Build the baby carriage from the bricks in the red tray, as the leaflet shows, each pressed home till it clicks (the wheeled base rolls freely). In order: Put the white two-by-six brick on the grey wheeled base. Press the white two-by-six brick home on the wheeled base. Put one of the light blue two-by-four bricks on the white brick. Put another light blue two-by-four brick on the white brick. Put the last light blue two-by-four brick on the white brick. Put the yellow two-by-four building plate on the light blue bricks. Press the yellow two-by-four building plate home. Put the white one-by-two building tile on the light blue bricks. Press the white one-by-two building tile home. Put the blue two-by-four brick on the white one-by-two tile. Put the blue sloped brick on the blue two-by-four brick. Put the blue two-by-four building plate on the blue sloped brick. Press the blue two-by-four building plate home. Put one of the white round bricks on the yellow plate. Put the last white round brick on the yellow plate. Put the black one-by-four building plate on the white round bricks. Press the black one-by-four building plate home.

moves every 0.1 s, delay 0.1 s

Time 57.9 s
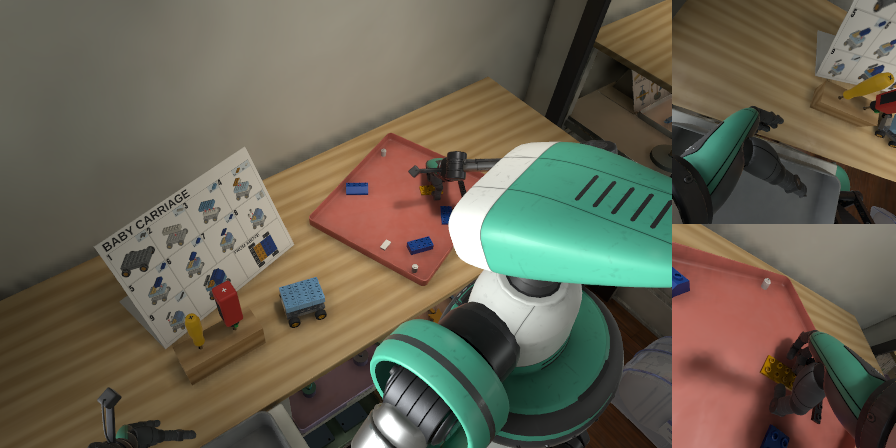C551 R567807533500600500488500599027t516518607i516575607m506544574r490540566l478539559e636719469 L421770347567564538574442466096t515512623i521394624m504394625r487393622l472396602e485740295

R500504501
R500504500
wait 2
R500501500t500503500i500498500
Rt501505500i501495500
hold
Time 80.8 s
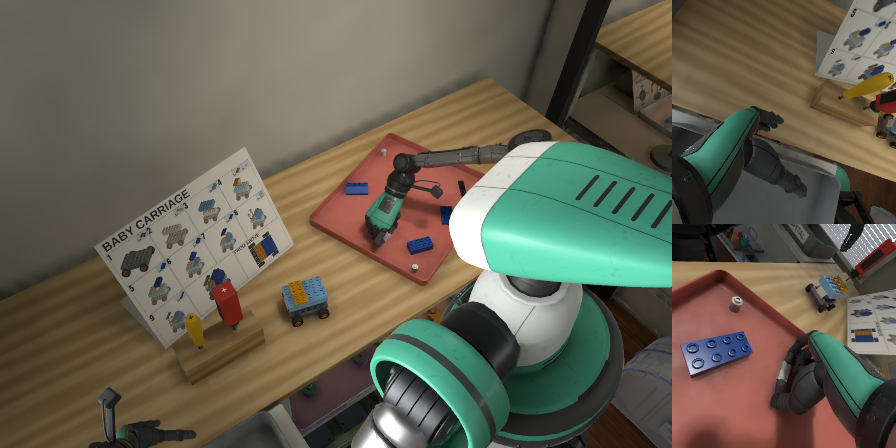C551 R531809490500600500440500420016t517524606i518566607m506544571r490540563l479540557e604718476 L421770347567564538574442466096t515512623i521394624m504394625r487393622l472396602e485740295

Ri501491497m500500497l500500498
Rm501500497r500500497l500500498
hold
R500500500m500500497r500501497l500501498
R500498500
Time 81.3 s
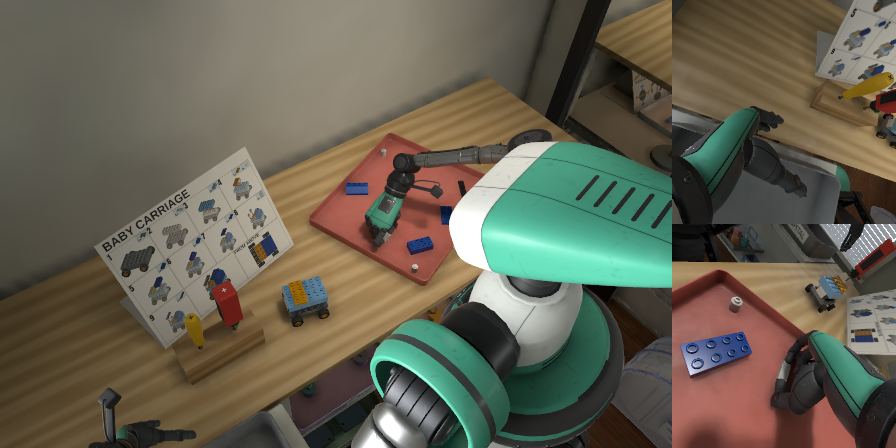C551 R531808490500600500440500420016t517525607i517567608m507544567r490540559l479540554e604718476 L421770347567564538574442466096t515512623i521394624m504394625r487393622l472396602e485740295

R500495500i502491496m500500497r500501498l500501498
R500491499
R499483498
R498476497501502500500m500501499r499501499l500501499
R492472490503508503500
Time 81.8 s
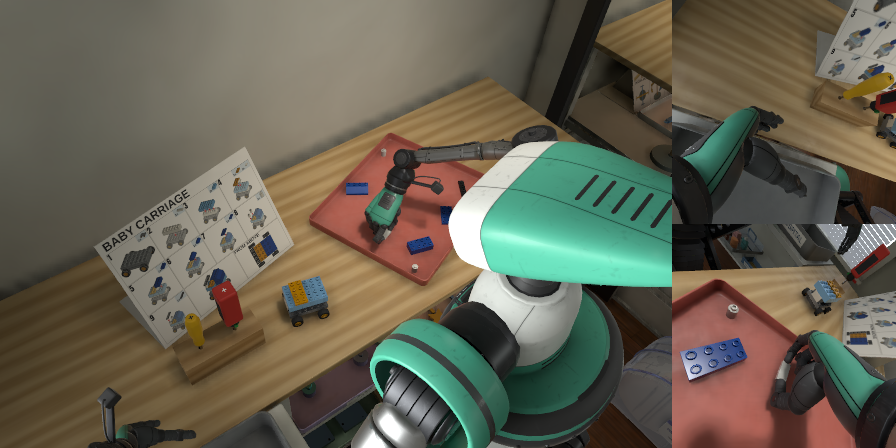C551 R530803489500600500440500420016t517525607i518566608m507544563r490541557l478541552e606716477 L421770347567564538574442466096t515512623i521394624m504394625r487393622l472396602e485740295

R487472483506514507500
R484477479506520511500e530483502
R483483479505523513500
R484488480503523512500
R486492482501521511500
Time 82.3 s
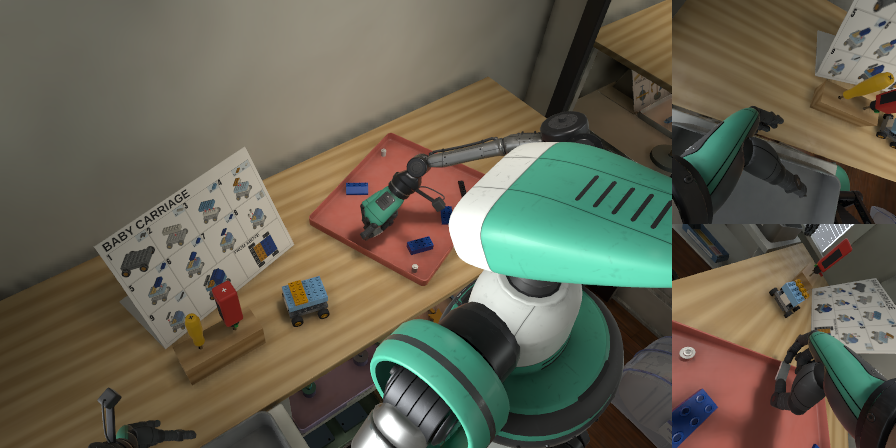C551 R522791480486598512418496443016t517525607i518566608m507545563r490542556l478542551e620708478 L421770347567564538574442466096t515512623i521394624m504394625r487393622l472396602e485740295

R487495484500519510500
R488495485498517508500
R488496486497515506500
R489497487497514505500
R486497485496518506500
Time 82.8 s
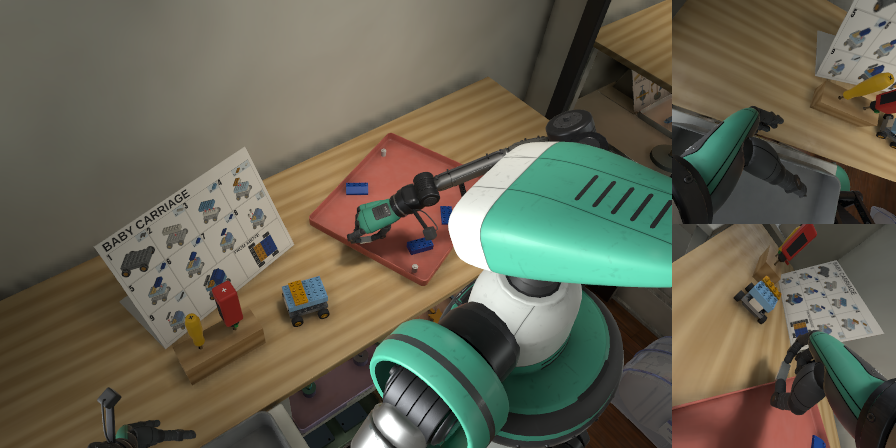C551 R515788472477596516406482471016t517525607i518566608m507545563r490542556l478542551e623706478 L421770347567564538574442466096t515512623i521394624m504394625r487393622l472396602e485740295

R483496482493523506500
R480495481492527507500
R478495480491528507500
R478496479491528507500
R479497479491528506500
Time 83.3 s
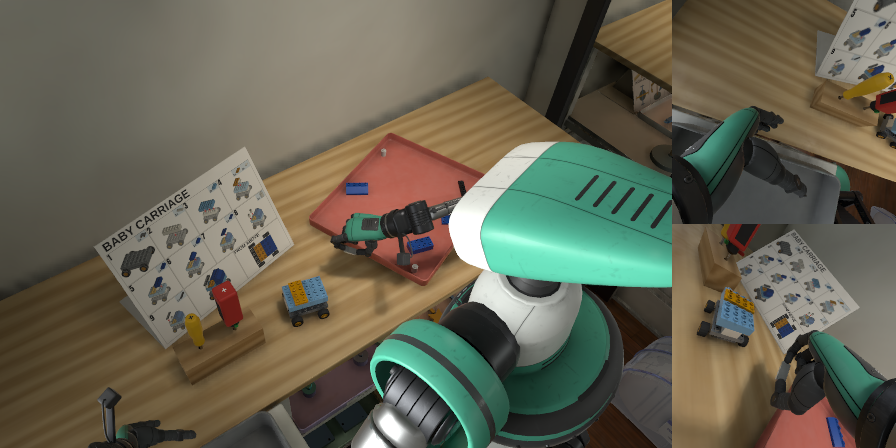C551 R505786461473595513406471517016t517525608i518566608m507545563r490542556l478542551e623726471 L421770347567564538574442466096t515512623i521394624m504394625r487393622l472396602e485740295

R479499478490528505500
R479500478489528503500
R479500478488527501500
R479500479487526499500
R479501479486526497500
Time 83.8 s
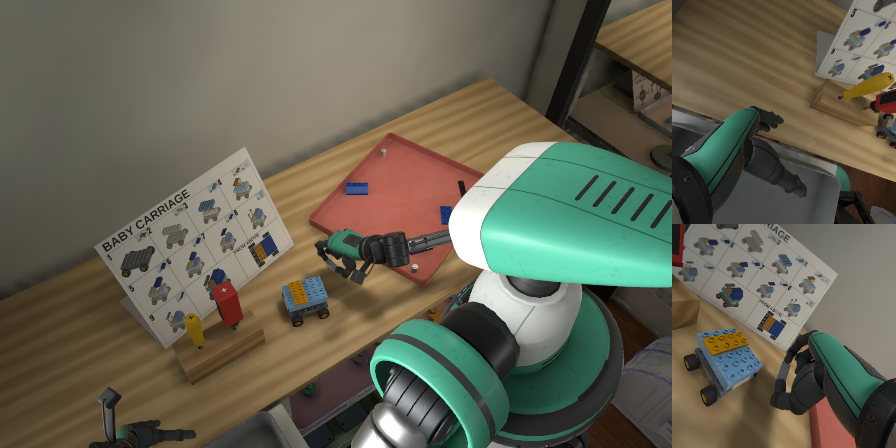C551 R493785450473596507429475566016t517525608i518566608m507545563r490542556l478542551e608746458 L421770347567564538574442466096t515512623i521394624m504394625r487393622l472396602e485740295

R480502479486525496500e454514471
R481502480488523495500e456508473
R482502482490521495500t499508496i501491496r500501499e459504473
R486504485492516495500
R491505490496509497500
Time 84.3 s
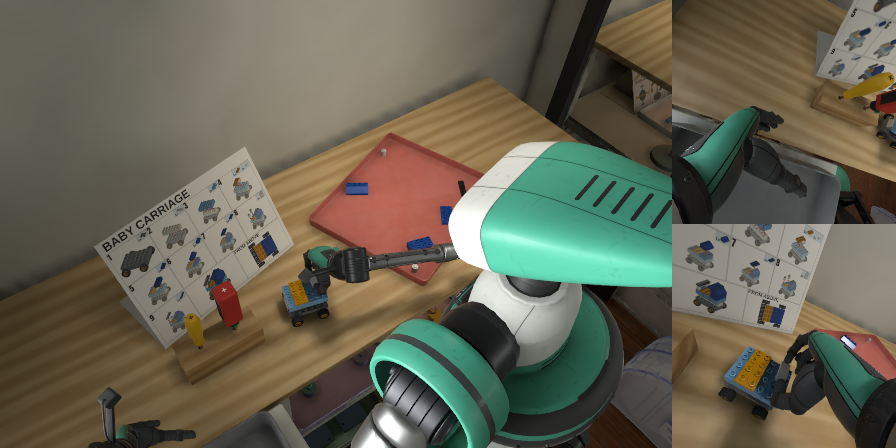C551 R483787439480598495463497593016t517525607i518566608m507545563r490542556l478542551e586753443 L421770347567564538574442466096t515512623i521394624m504394625r487393622l472396602e486740295

R495504495
hold
R500500500500500500500
hold
hold
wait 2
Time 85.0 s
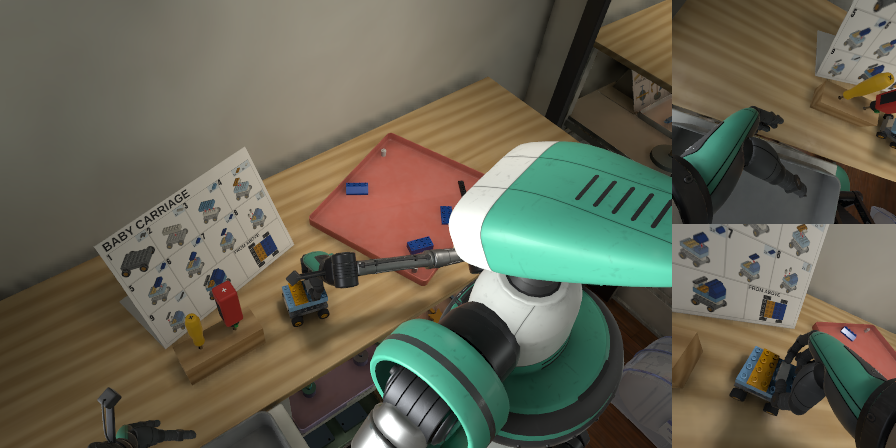C551 R481788437482598494468500595016t516525607i518567608m507545563r490543556l478542551e581753438 L421771347567564538574442466096t515512623i521394624m504394625r487393622l472396602e486740295

R499500499498500498500
R498501499497500496500
R498502499497500496500
R498503499497500497500
R499502499498500498500
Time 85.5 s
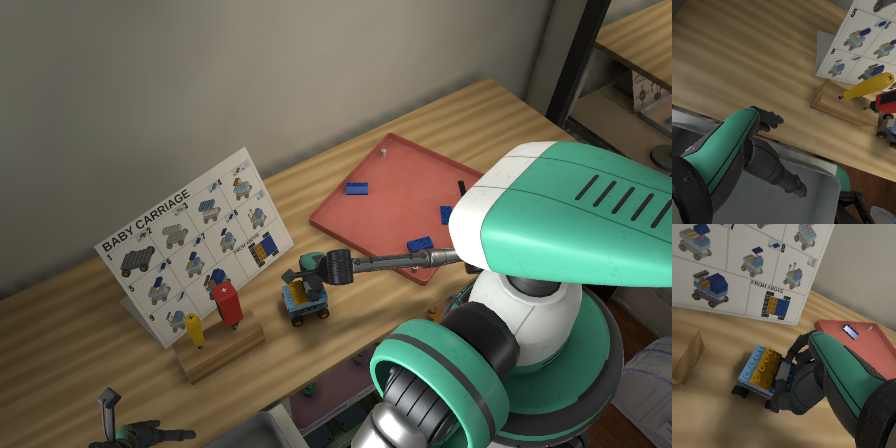C551 R481789437487599490468505595016t516525607i518567608m507545563r490543556l478542551e578752438 L421771347567564538574442466096t515512623i521394624m504394625r487393622l472396602e486740295

R500502499
R500502500
R500502500
R500502500
R500503500
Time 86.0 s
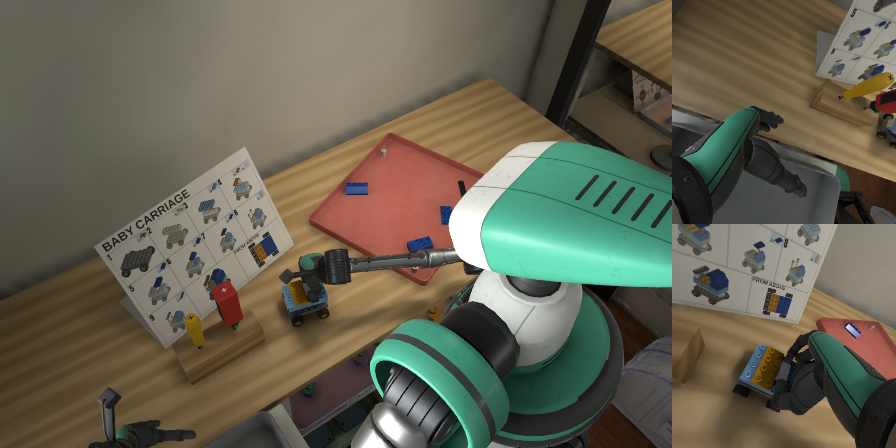C551 R481790437488599489468507594016t516525607i518567608m507545563r490543556l478542551e578752437 L421770347567564538574442466096t515512623i521394624m504394625r487393622l472396602e486740295

R500503500
R500503500
R500502500
R501501500i501492497
hold
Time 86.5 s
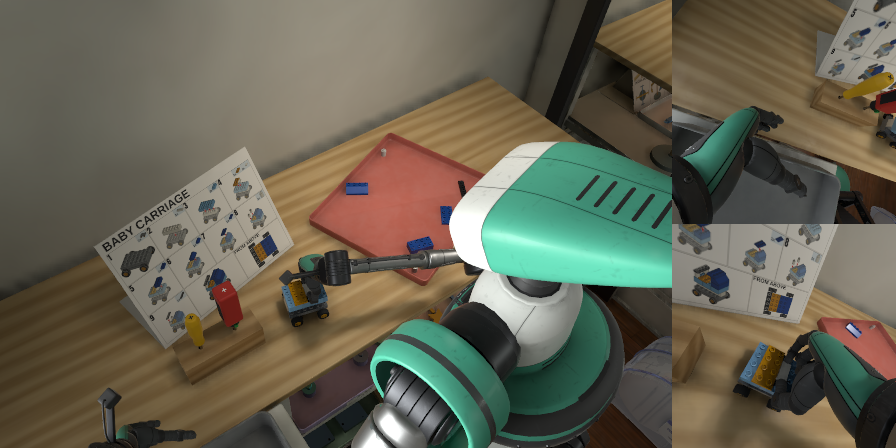C551 R480791436488599489468506594016t516525607i518567608m507545563r490543556l478542551e578752437 L421770347567564538574442466096t515512623i521394624m504394625r487393622l472396602e486740295

hold
R500501500
hold
R500501500499500499500t500506497i501493498
R500500500t500502499i500498499
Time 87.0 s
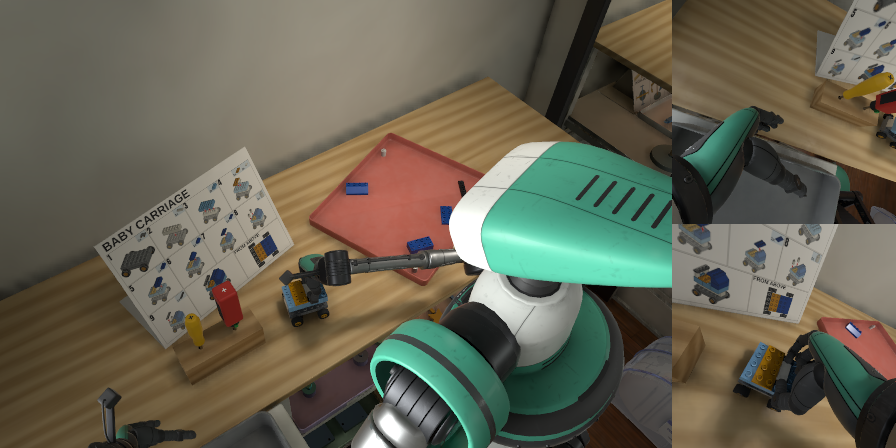C551 R481791436488599489468507594016t516525607i517567608m507545563r490543556l478542551e578752437 L421770347567564538574442466096t515512623i521394624m504394625r487393622l472396602e486740295

Rt500499500i500501500
R500499500t500498500
R501498500t500497500i500502500
R500493500t500497500i500503500
R500489500t499495500i499506500m500500502r500499501l500499501
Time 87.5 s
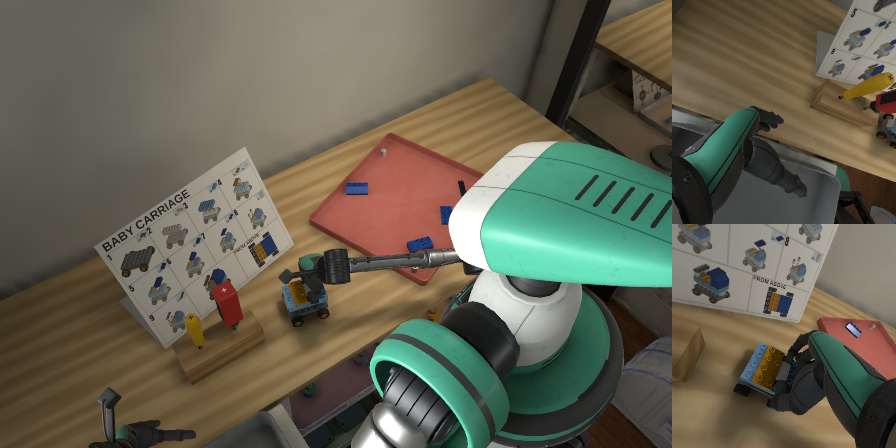C551 R481790436489599488468508594019t516523607i517568608m507545563r490543556l478542551e577752437 L421771347567564538574442466096t515512623i521394624m504394625r487393622l472396602e485740295

R500491500t500497500m500499506r500499502l500500503
Rr500500505l500499504
Rm500500506r500499504l501498506
Rt501501499m500500506r500499507
R500500500501500500500t501504499i501497500m500500506r500498506l501498504
